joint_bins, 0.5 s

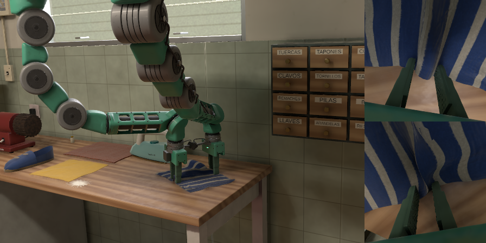R joints -18 41 -3 35 154 88 19, 558 -55 0, 0 -1 -100, 44 90 -1, 23. L joints -33 -6 29 62 141 103 155, 398 15 6, 6 10 -99, -44 -89 -12, 34. Torso joints 507. Base. Camera -844 -1056 579, 76 62 -20, 63 -78 -5

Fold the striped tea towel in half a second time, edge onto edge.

128 126 129 130 129 128 127 26 125 129 128 127 127 129 129 107 128 128 128 128
